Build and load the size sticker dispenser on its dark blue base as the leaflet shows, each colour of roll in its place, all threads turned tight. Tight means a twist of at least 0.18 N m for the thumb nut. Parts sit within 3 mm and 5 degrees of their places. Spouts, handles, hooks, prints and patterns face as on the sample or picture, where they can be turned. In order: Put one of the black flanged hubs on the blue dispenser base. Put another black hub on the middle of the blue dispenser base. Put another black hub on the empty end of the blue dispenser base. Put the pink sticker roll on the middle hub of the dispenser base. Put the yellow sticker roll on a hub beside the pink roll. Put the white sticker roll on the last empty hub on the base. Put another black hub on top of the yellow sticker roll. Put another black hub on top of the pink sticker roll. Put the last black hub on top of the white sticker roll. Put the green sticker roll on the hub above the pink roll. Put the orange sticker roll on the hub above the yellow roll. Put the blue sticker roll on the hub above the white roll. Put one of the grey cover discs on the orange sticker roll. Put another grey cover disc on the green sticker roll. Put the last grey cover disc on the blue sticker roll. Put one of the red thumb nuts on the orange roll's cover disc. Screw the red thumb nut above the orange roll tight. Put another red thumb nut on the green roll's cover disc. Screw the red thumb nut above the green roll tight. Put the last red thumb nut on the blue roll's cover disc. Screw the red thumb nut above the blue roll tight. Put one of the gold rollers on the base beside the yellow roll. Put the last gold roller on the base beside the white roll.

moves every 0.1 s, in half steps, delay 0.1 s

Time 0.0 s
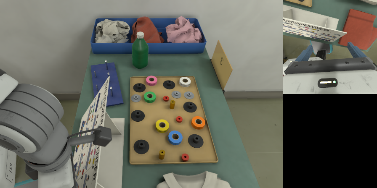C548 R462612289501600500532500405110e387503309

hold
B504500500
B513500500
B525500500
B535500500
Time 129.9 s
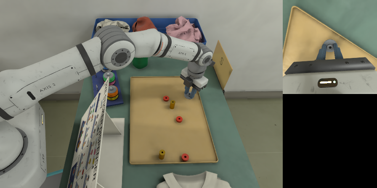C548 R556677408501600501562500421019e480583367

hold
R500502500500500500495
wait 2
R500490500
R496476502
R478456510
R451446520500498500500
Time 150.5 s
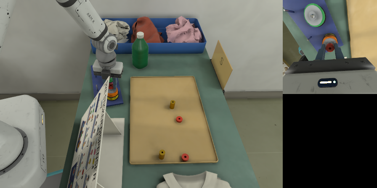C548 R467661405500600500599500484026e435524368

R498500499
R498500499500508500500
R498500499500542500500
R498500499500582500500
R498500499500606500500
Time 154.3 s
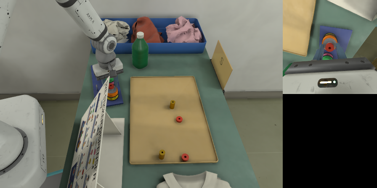C548 R467662405501600501415501448037e435524368

R500500500500388500500
R500500500500388500500
R500500500500388500500
R500500500500390500500
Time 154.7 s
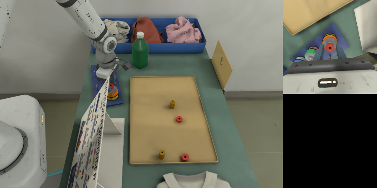C548 R467662405501600501475501403037e435524368

R498500499500390500500
R500500500500388500500
R501498498500388500500
R501500498498388499500
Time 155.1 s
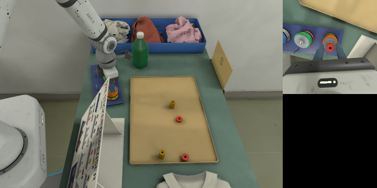C548 R467662405500600501550501414037e435524368

R500500500498388499500
R499500502500388500500
R500498500500412500500
R500500500500454500500
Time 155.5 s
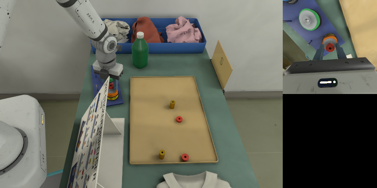C548 R467662405500600501596500473037e435524368

hold
R500500500
R500498500500500500485
hold
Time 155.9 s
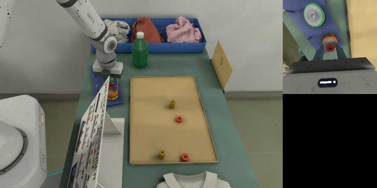C548 R467662405500600501599500484037e435524368

hold
hold
hold
hold
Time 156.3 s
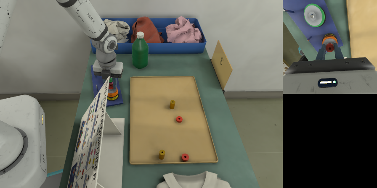C548 R467662405500600501599500484025e435524368

R498500499500524500500
R498500499500564500496
R498500499500598500500
R498500499500610500500
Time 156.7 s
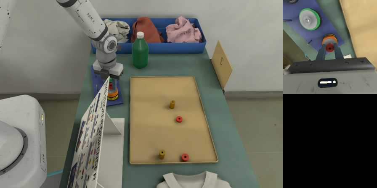C548 R467662405500600501591500458025e435524368

R498500499500612500500
R498500499500612500500
R498500499500614500500
R497500501500614500500
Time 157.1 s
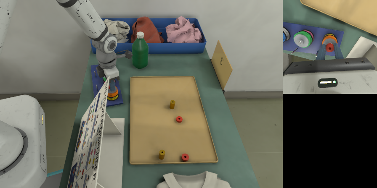C548 R467662405500600501536500407025e435524368

R497500501500612500500
R497500501500612500500
R497500501500612500500
R497500501500612500500
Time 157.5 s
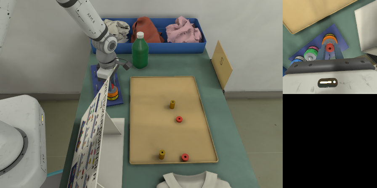C548 R467662405500600501469501405025e435524368

R497500501500612500500
R496500502500614500500
R496500502500614500500
R498500503500612500500
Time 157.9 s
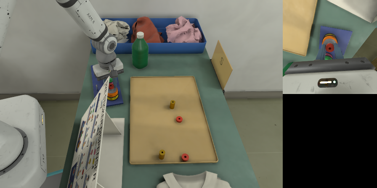C548 R467662405500600501407501463025e435524368

R498500503500612500500
R498500503500612500500
R499500502500590500500
R499500502500548500500
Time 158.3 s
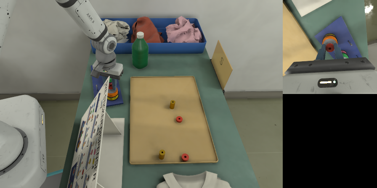C548 R467662405500600500407500537025e435524368

hold
hold
hold
R501500503500500500512
hold
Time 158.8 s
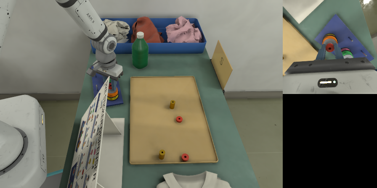C548 R467662405500600500413500549025e435524368

hold
hold
R498500499500478500500
R500500500500436500500
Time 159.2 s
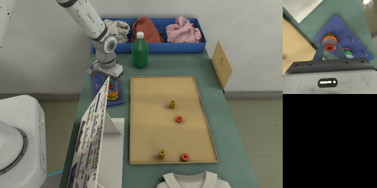C548 R467662405500600500413500549037e435524368

R500500500500402500500
R500500500500390500500
R500500500500388500500
R500500500500388500500
